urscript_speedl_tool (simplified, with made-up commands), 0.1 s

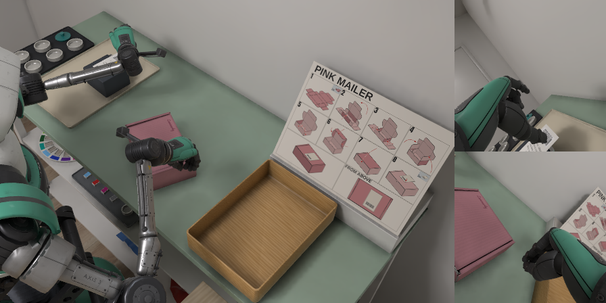R -124 1000 835, 8 99 9, 64 -12 76, 0, tips 14 39 124, 21 48 125, 4 50 124, -12 51 122, -27 53 110. L -345 975 1364, -22 72 65, 22 69 -69, 59, tips 15 4 125, 15 -97 126, 6 -43 74, -10 -40 66, -21 -39 60. Base. Camera 1947, 0 75 66, 100 0 0

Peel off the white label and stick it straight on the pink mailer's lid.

right: speedl(in_tool([0.000, 0.000, 0.000, 0.00, 0.00, 0.00]), a=5)
right: rq_move(255)
right: set_thumb([0.000, 0.000, 0.000])
right: set_index([0.000, 0.000, 0.000])
right: set_middle([0.000, 0.000, 0.000])
right: set_ring([0.000, 0.000, 0.000])
right: set_little([0.000, 0.000, 0.000])
left: speedl(in_tool([0.016, 0.114, 0.052, 0.14, -0.49, -0.51]), a=5)
left: rq_move(138)
left: set_thumb([0.001, -0.025, 0.007])
left: set_index([0.000, 0.022, 0.006])
left: set_middle([0.000, 0.000, 0.000])
left: set_ring([0.000, 0.000, 0.000])
left: set_little([0.000, 0.000, 0.000])
set_base([0.000, 0.000, 0.00])
